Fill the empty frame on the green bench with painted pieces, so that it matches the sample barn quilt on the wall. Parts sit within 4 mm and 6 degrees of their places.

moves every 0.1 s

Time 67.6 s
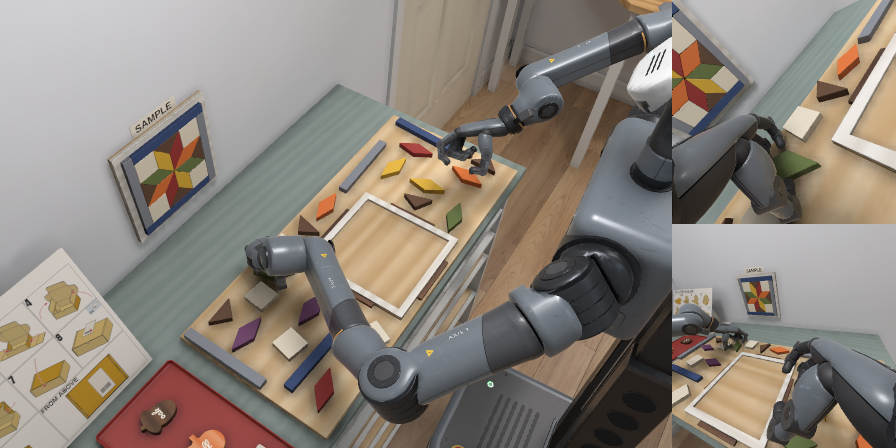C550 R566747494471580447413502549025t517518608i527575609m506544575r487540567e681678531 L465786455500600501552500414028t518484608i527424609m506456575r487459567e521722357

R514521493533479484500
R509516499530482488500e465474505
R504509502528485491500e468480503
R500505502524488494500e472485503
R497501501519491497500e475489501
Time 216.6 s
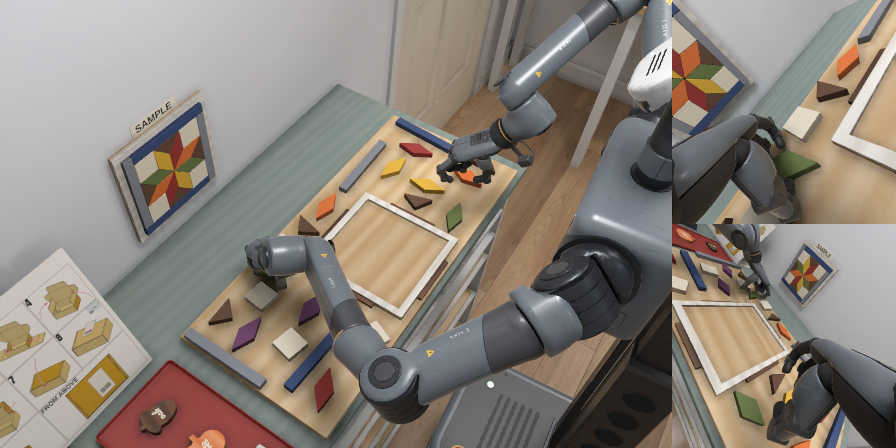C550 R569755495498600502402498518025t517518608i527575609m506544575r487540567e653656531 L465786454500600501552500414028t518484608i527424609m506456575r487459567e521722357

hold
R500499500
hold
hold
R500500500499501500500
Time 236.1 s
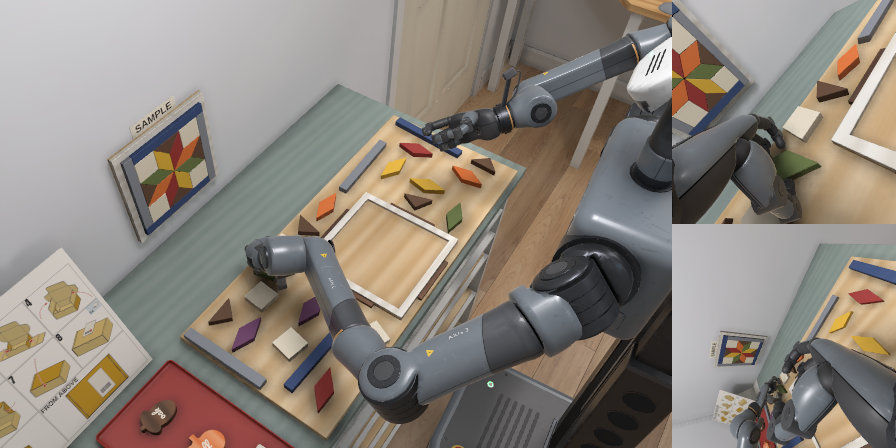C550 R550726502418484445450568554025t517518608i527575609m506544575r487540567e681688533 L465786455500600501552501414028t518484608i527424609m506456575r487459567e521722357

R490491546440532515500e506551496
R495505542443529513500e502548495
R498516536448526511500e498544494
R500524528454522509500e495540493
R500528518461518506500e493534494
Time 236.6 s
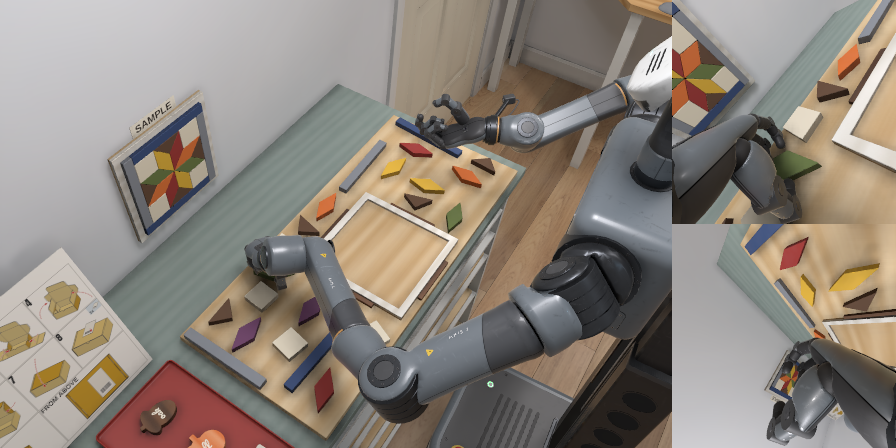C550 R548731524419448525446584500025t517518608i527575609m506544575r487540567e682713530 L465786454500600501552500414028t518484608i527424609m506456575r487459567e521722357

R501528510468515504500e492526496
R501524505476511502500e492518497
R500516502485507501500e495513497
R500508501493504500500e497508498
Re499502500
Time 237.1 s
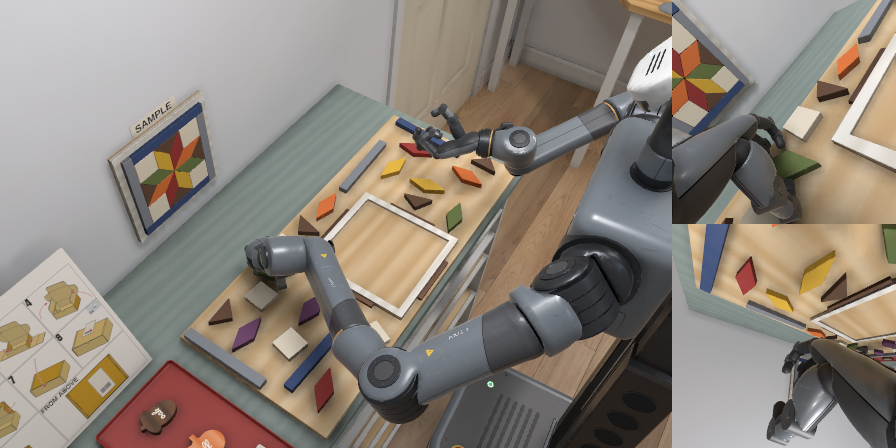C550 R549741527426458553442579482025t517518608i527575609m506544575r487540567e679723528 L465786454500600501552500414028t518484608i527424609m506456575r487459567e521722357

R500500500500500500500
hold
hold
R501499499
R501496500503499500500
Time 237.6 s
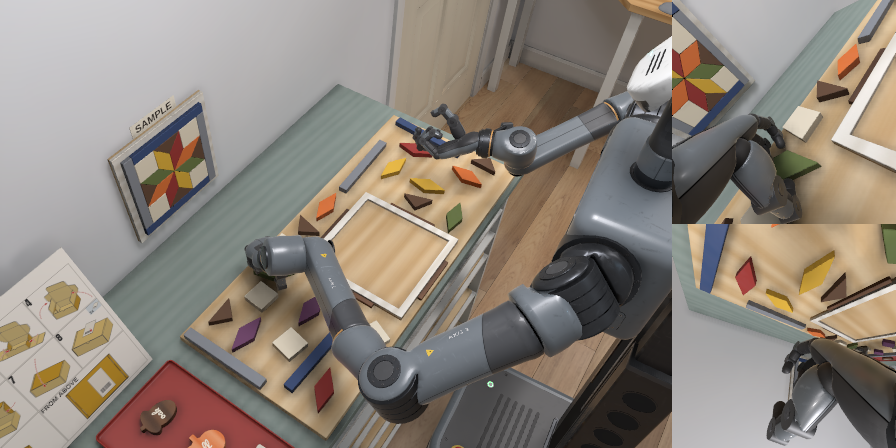C550 R549741527426457552442579482025t517518608i527575609m506544575r487540567e679723528 L465786454500600501552500414028t518484608i527424609m506456575r487459567e521722357

R501491500507497499500e503493501
R501486500513494498500e506489501
R501481498520491498500e508485501
R502478495526489497500e509480502
R502477490531487495500e510475503
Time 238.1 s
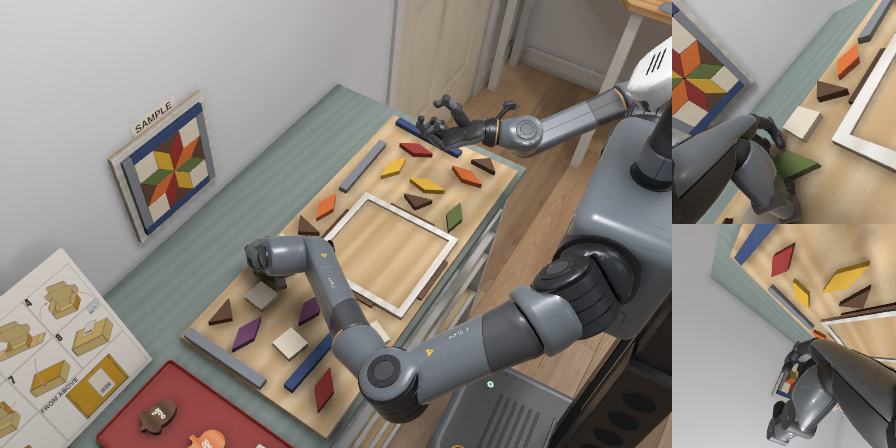C550 R549731525418448524447585503025t517518608i527575609m506544575r487540567e682715529 L465786455500600501552500414028t518484608i527424609m506456575r487459567e521722357

R503477483537484493500e509471502
R503481476542481491500e508468502
R504488470546478490500e506463503
R506497466549475488500e501461503
R508508464552473486500e497461503 Le500500500
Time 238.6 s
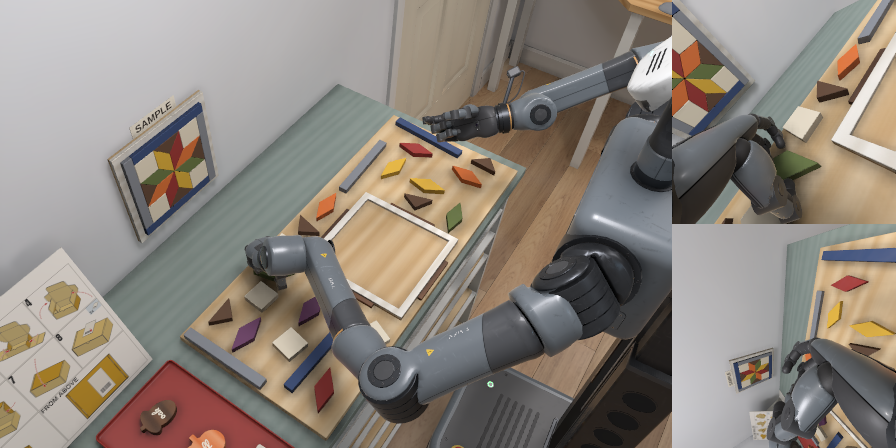C550 R551726508414477454453572551025t517518608i527575609m506544575r487540567e685696531 L465786455500600501552500414028t518484608i527424609m506456575r487459567e521722357

R511517464553472485500
R515524467553470485500
R518529471553468485500e484469502
R519530479551468486500e480468503
R520529486549468487500e475468502
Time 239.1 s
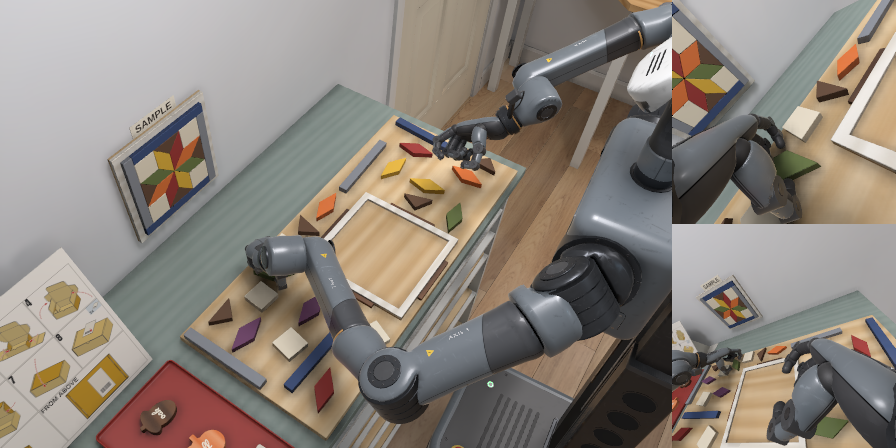C550 R561743493456559433430524567025t517518608i527575609m506544575r487540567e679677532 L465786455500600501552500414028t518484608i527424609m506456575r487459567e521722357

R517526493546469488500
R514521497542471489500
R510515502537474492500e474482502
R507510503532477493500e476487502
R504507503527480495500e478489501
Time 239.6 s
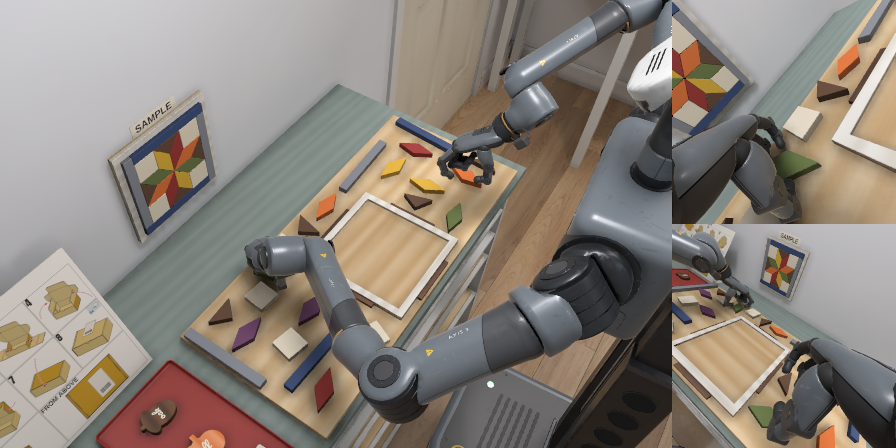C550 R569753494493598479406501535025t517518608i527575609m506544575r487540567e665666534 L465786454500600501552500414028t518484608i527424609m506456575r487459567e521722357

R501503503522483497500e481493500
R499501502517487498500
R499500501511492498500e490498501
R499499500506496499500
hold
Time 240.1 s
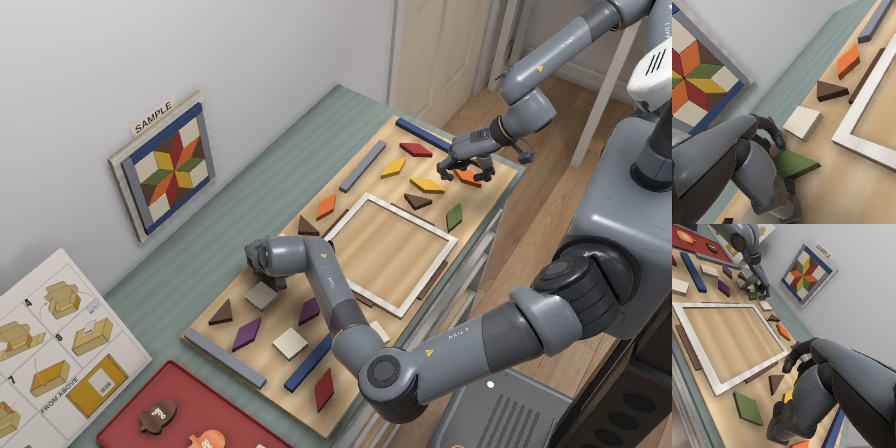C550 R569754495499600501402499518025t517518608i527575609m506544575r487540567e658663534 L465786454500600501552500414028t518484608i527424609m506456575r487459567e521722357

hold
hold
R500507500
R500516500e484493499
R500526500e471489497
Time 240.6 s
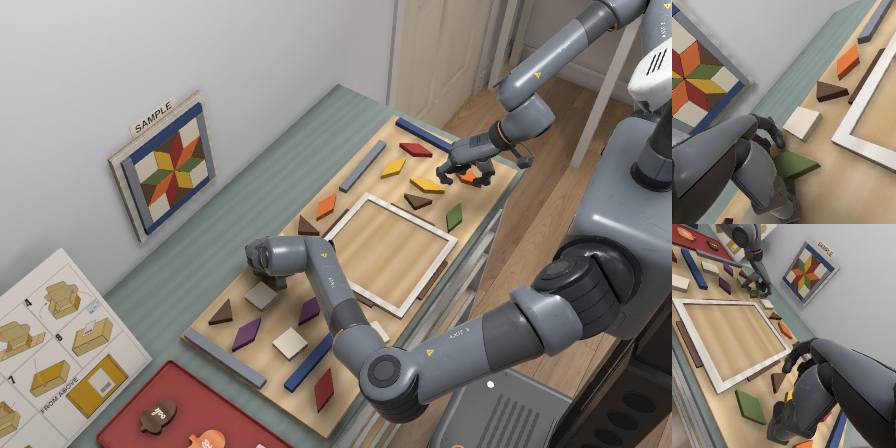C550 R569759496499600501402499518025t517518608i527575609m506544575r487540567e655662534 L465786455500600501552500414028t518484608i527424609m506456575r487459567e521722357

R500532500e462490496
R500533499e461496497
R500529499e469503500
R500519500 L500500500
R500510500
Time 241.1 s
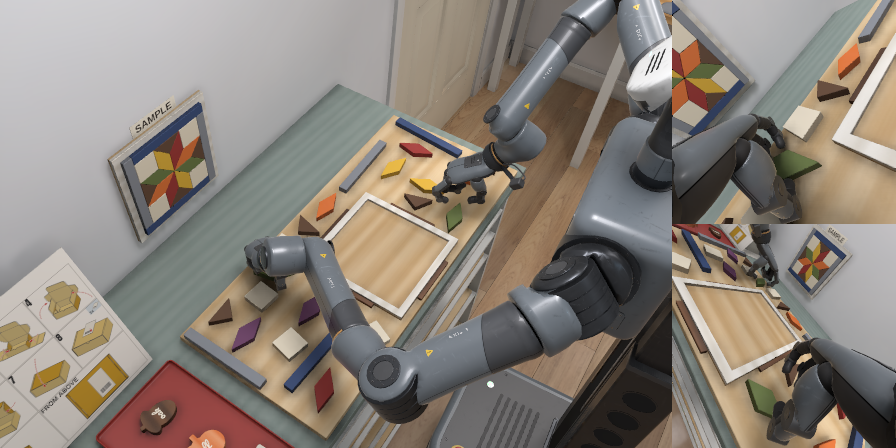C550 R568773495499600501402499518025t517518608i527575609m506544575r487540567e638661533 L465786454500600501552500414028t518484608i527424609m506456575r487459567e521722357

R501504500
hold
R500500500
hold
hold
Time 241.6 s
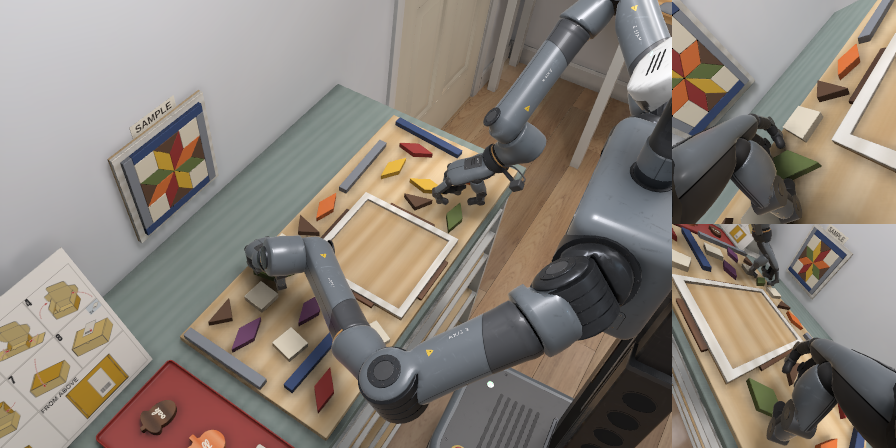C550 R569774495499600501402499518025t517518608i527575609m506544575r487540567e637662533 L465786454500600501552500414028t518484608i527424609m506456575r487459567e521722357

R500493500
R500485500
R501475500
R501468500
R500467500
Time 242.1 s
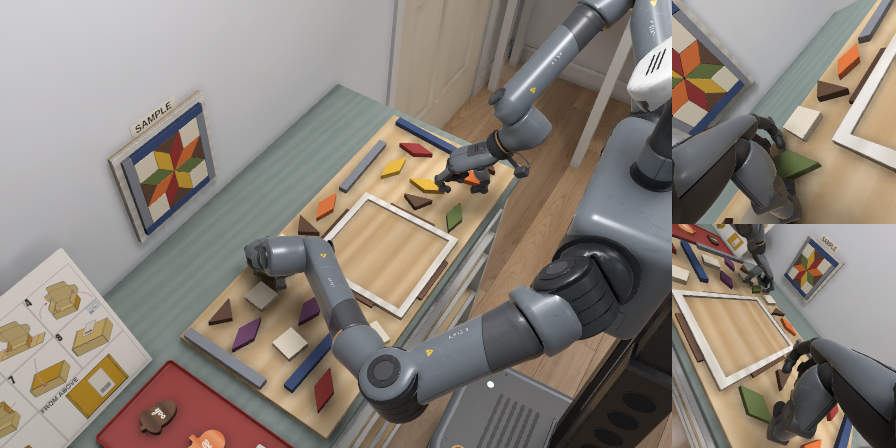C550 R569762495498600501402498518025t517518608i527575609m506544575r487540567e646657532 L465786454500600501552500414028t518484608i527424609m506456575r487459567e521722357

R500472500
R500481500
R500490500
R499496500
hold
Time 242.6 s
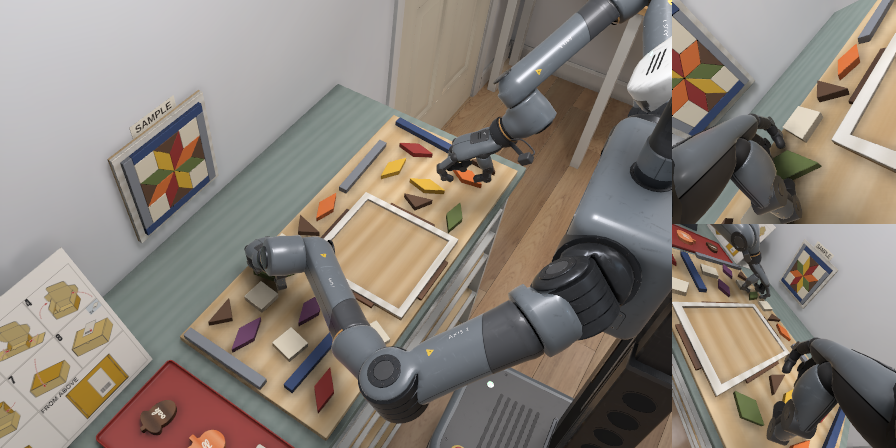C550 R568755495499600501402498518025t517518608i527575609m506544575r487540567e654656531 L465786454500600501552500414028t518484608i527424609m506456575r487459567e521722357

hold
hold
hold
R501500500498502500500
R501500500494505501500
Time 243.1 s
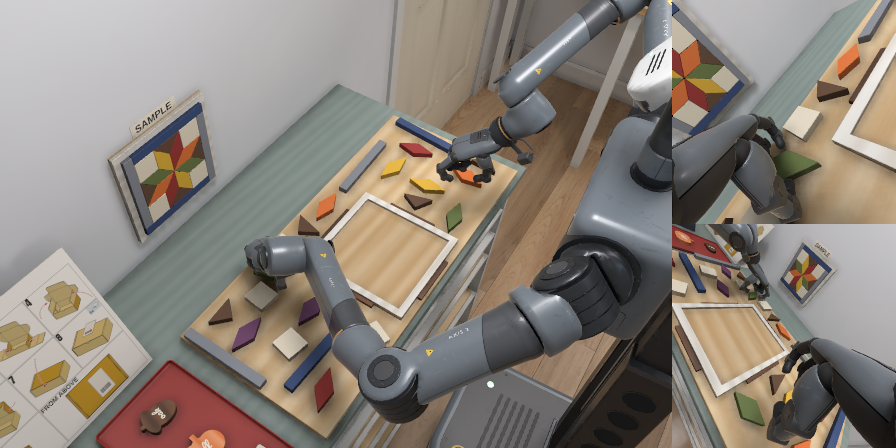C550 R569755495499600499402499520025t517518608i527575609m506544575r487540567e654656531 L465786454500600501552500414028t518484608i527424609m506456575r487459567e521722357

R500499500488510502500
R499498500480515504500e520512503
R498496499473520505500
R495493498467524507500e528520503
R492489498461527509500e528523501
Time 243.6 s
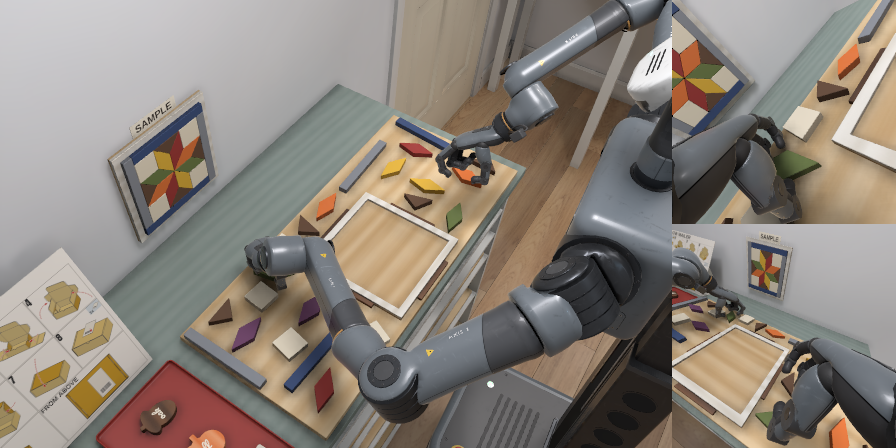C550 R566752493481588457414506551025t517518608i527575609m506544575r487540567e665664533 L465786454500600501552500414028t518484608i527424609m506456575r487459567e521722357

R487484499456530511500
R484480502451531512500e531538501
R483478507447532513500e530544500
R483476513445532514500e526547499
R484478517444531515500e520549497 Le500499501
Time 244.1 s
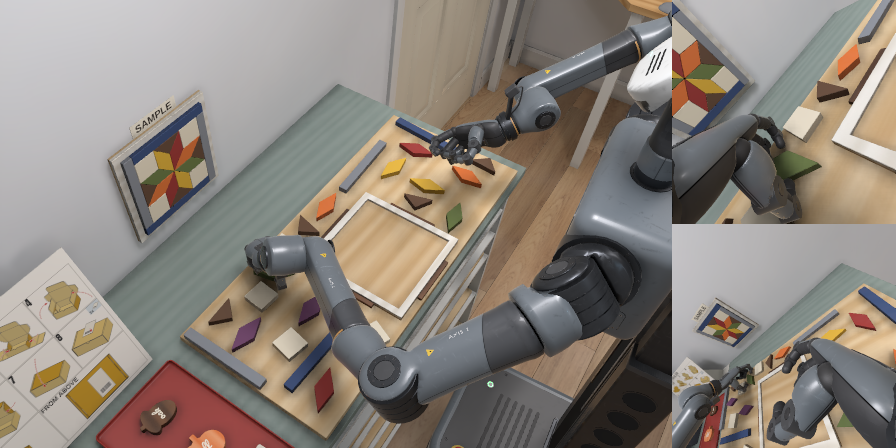C550 R556738496430516430445551566025t517518608i527575609m506544575r487540567e680684533 L465786455500600501552500414028t518484608i527424609m506456575r487459567e521722357

R486483520444529515500e515551495 Le500500500
R489489521447526514500e509550494
R492497520450523512500e505546493
R495503517455520510500e501542492
R497508512461516508500e498535493
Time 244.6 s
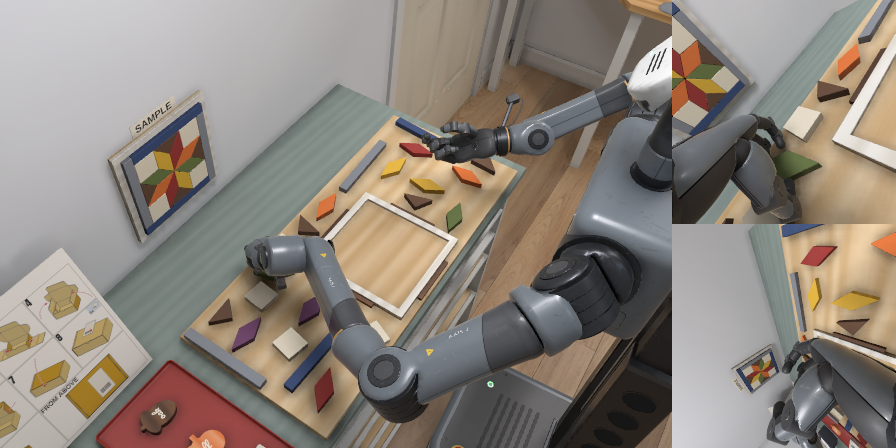C550 R551734508414452484449583524025t517518608i527575609m506544575r487540567e684709529 L465786454500600501552500414028t518484608i527424609m506456575r487459567e521722357

R498511508468513506500e496529494
R498510505475510505500e495523495
R498508502483506503500e496516496
R499504501491503501500e498508498
R500501500
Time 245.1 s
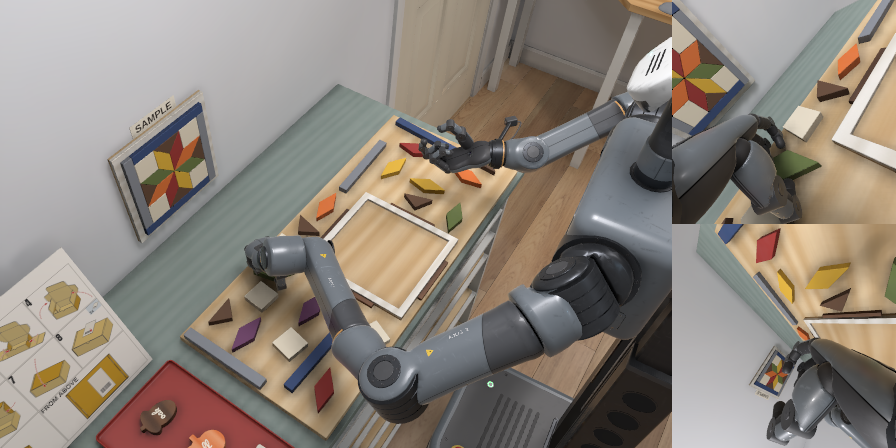C550 R550737511417445513445584501025t517518608i527575609m506544575r487540567e682720527 L465786454500600501552500414028t518484608i527424609m506456575r487459567e521722357

hold
hold
hold
hold
R501499500502499500500
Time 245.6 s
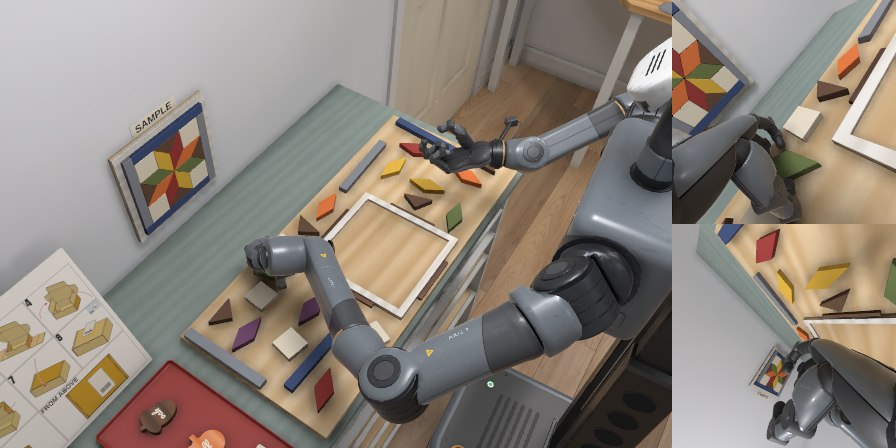C550 R550737510417446512445584502025t517518608i527575609m506544575r487540567e683720527 L465786454500600501552500414028t518484608i527424609m506456575r487459567e521722357

R501497500507498499500e502494501
R502494500513496498500e504491500
R503492499518494497500e506485502
R504492497524492495500e507479503
R504492495530489493500e507475503
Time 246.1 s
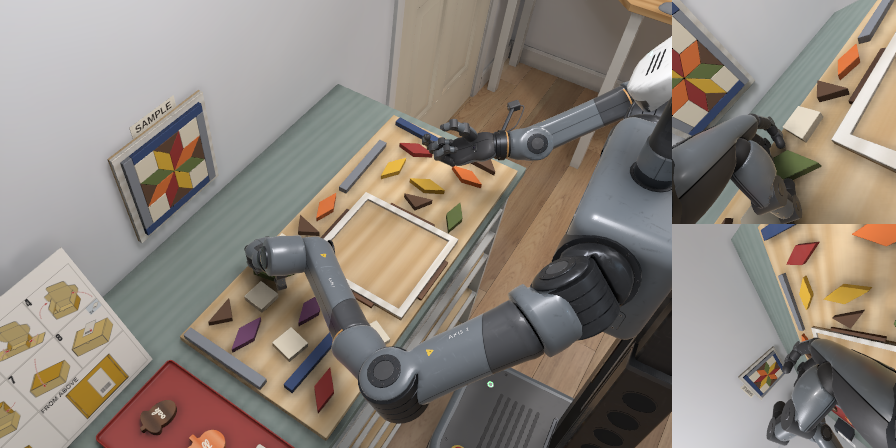C550 R552734509414452486450583524025t517518608i527575609m506544575r487540567e685713528 L465786454500600501552500414028t518484608i527424609m506456575r487459567e521722357

R505494492535487492500e506470504
R507498488539484491500e504466504
R508502485542481489500e501464504
R509508484545479487500e497462504 Le500501500
R511513483547477487500e492459504
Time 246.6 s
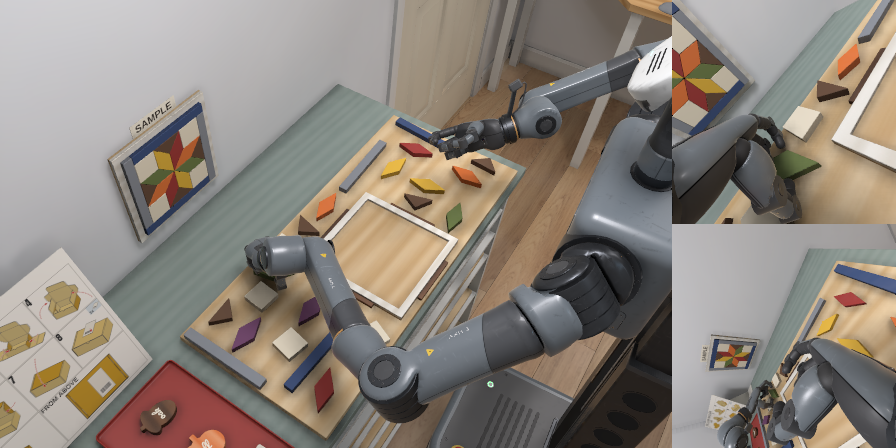C550 R556737500422502437450559564025t517518608i527575609m506544575r487540567e686695530 L465786454500600501552500414028t518484608i527424609m506456575r487459567e521722357

R513517484548475487500e489459505
R514519486548473486500e482462504
R515520488547471486500e479463504
R514519491545471487500e475466504
R512516495542472488500e473470504
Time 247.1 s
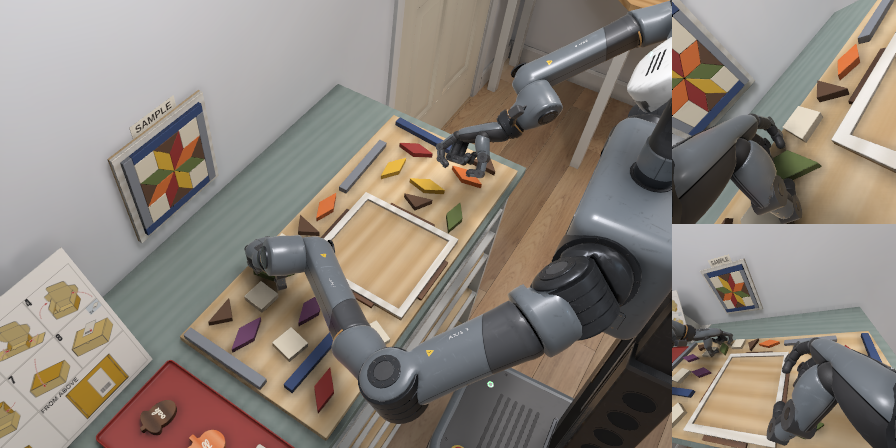C550 R565750495466574442424515564025t517518608i527575609m506544575r487540567e677675532 L465786454500600501552500414028t518484608i527424609m506456575r487459567e521722357

R510513498539473489500e472474504
R508509498535474491500e473480502
R505506498530477493500e475485502
R502503499526480495500e478490502
R500501499521483496500
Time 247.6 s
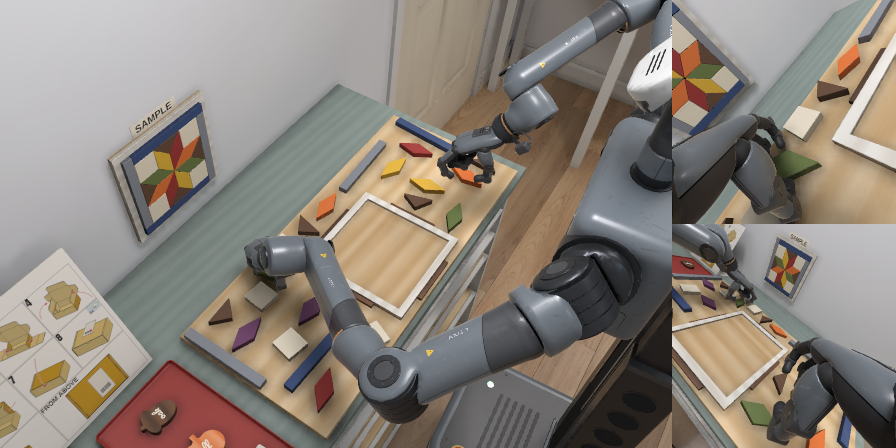C550 R569754495495599487405499530025t517518608i527575609m506544575r487540567e664665534 L465786454500600501552500414028t518484608i527424609m506456575r487459567e521722357

R499500499516486497500e483493500
R499499499512491498500
R500500499507495499500
Re498501501
hold
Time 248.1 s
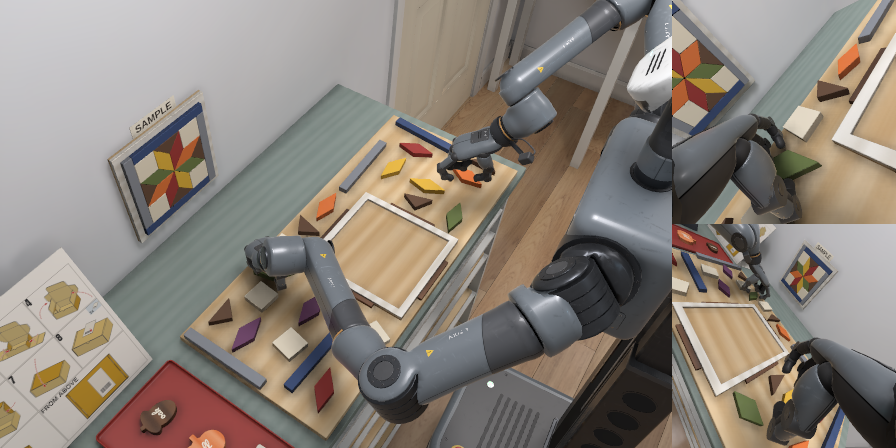C550 R569754495499600502402499518025t517518608i527575609m506544575r487540567e658663534 L465786454500600501552500414028t518484608i527424609m506456575r487459567e521722357

R500500500
hold
hold
R500506500
R500514500e486494499
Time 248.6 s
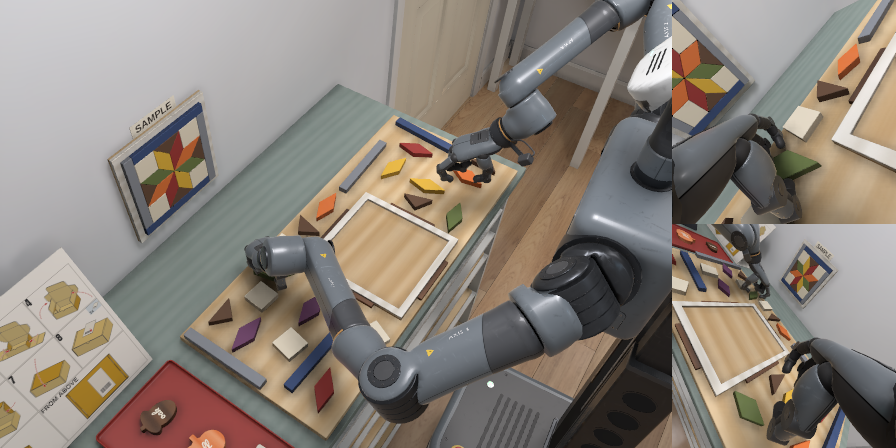C550 R569756495499600501402498518025t517518608i527575609m506544575r487540567e657663534 L465786454500600501552500414028t518484608i527424609m506456575r487459567e521722357

R500524500e473489497
R500532500e463489496
R500533499e461495497
R500529499e468503499
R500520500
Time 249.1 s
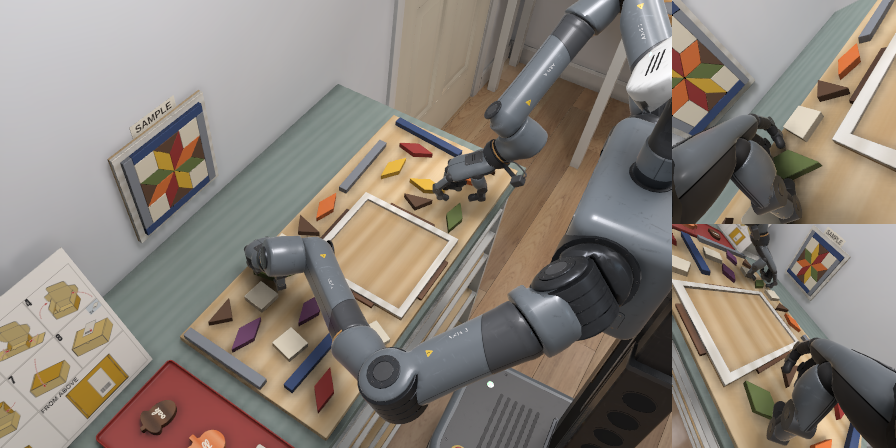C550 R568772495499600501402499518025t517518608i527575609m506544575r487540567e640660533 L465786454500600501552500414028t518484608i527424609m506456575r487459567e521722357

R501512500
hold
R500501499
hold
R500500500
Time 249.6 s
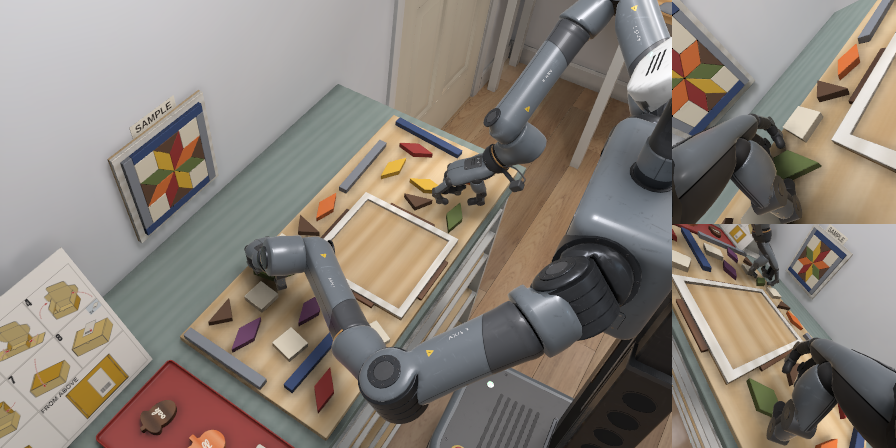C550 R568774495499600502402498518025t517518608i527575609m506544575r487540567e637662533 L465786454500600501552500414028t518484608i527424609m506456575r487459567e521722357

hold
hold
hold
hold
R500493500
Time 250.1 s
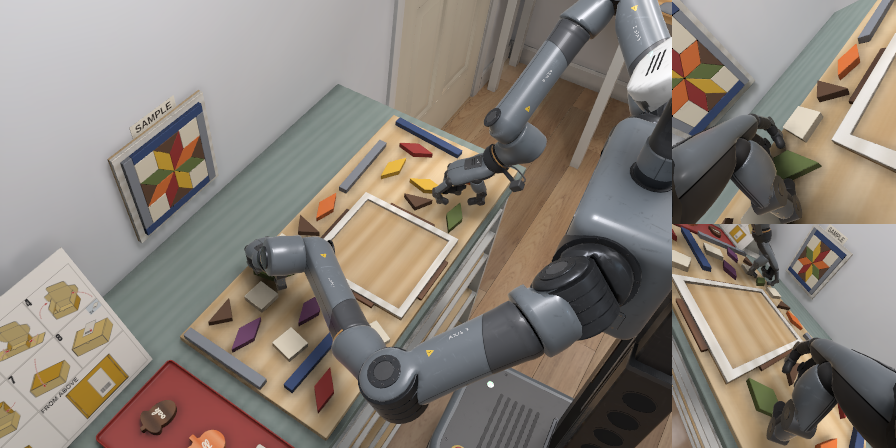C550 R569774495499600502402498518025t517518608i527575609m506544575r487540567e637662533 L465786454500600501552500414028t518484608i527424609m506456575r487459567e521722357

R500485500
R501475501
R501468501
R500467500
R500472499e527499499
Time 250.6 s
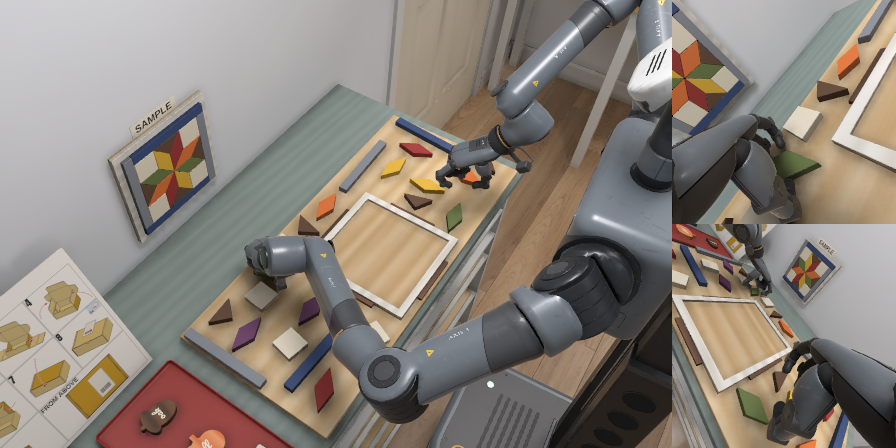C550 R569759495498600501402498518025t517518608i527575609m506544575r487540567e649656531 L465786454500600501552500414028t518484608i527424609m506456575r487459567e521722357

R499481500
R499490500 L500500500
R500496500
hold
hold
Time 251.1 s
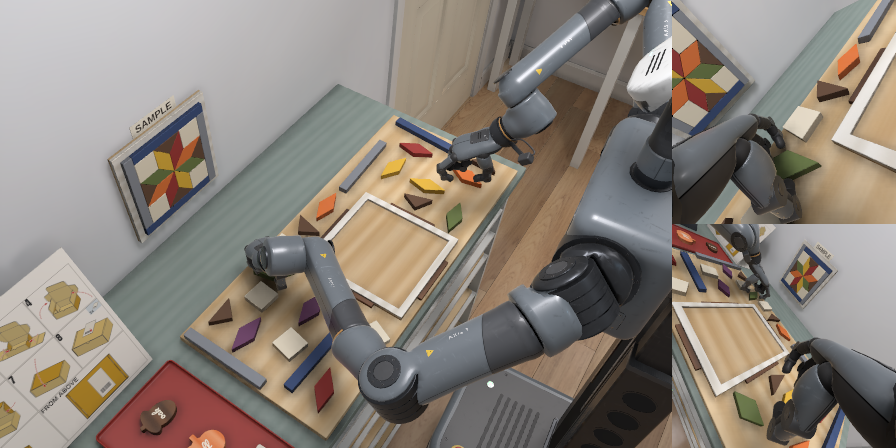C550 R569755495498600501402498518025t517518608i527575609m506544575r487540567e655657531 L465786454500600501552500414028t518484608i527424609m506456575r487459567e521722357

hold
hold
R499499499497501500500
R499498497493504501500
R498497495489507503500e508503501
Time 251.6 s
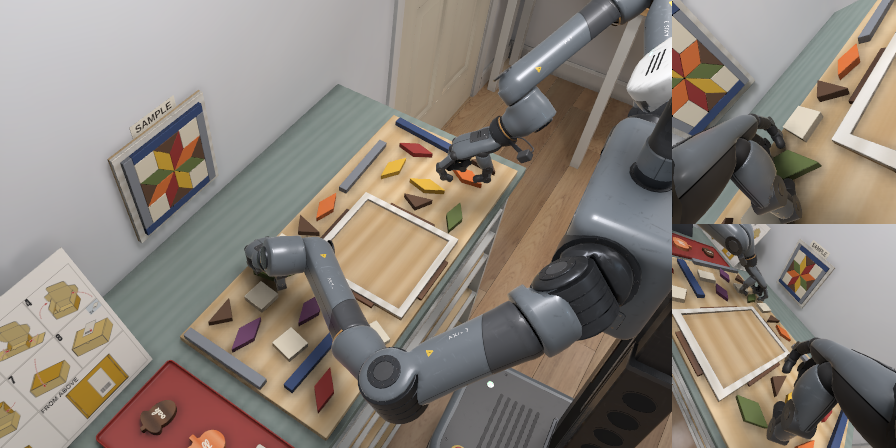C550 R568754494497600494402499522025t517518608i527575609m506544575r487540567e656658532 L465786454500600501552500414028t518484608i527424609m506456575r487459567e521722357

R497495493484509504500e510502500
R495491490479511506500e514505500
R492487489475514507500e518509502
R490482487469516508500e519512502
R486475487464518510500e521515502
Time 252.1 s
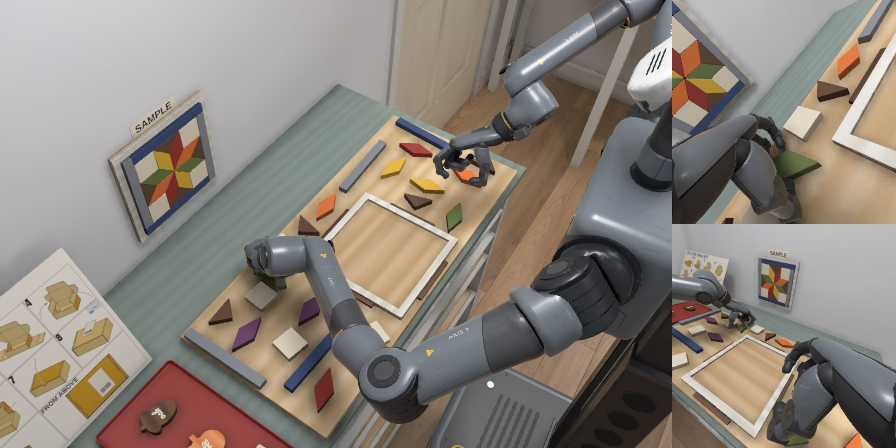C550 R563747487478586453411502545025t517518608i527575609m506544575r487540567e664661532 L465786454500600501552500414028t518484608i527424609m506456575r487459567e521722357

R483467489460519512500e522519502
R481460492455520514500e522523503
R480452497450520516500e520527503
R482447504446519517500e517531503
R483443513442518518500e515535505
